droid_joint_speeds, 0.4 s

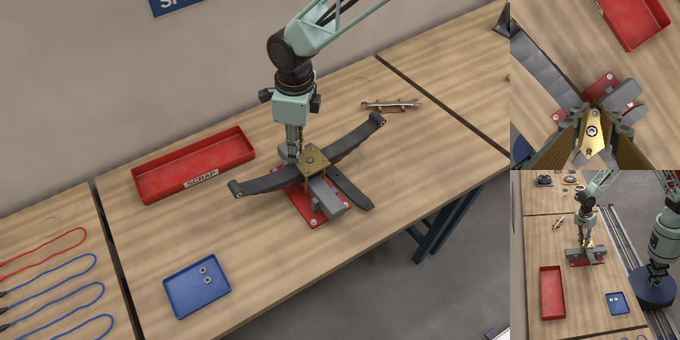R joints -14 37 101 0 43 -30, 782 185 176, 0 0 -100, 70 -71 0, 24. Torso joints 158. Base. Camera 224 539 960, 57 -23 -79, -48 -87 -9

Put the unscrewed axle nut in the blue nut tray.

[0.00, -0.01, -0.01, -0.01, 0.02, -0.93, 0.87, 0.000, 0.000, 0.000, 0.000]
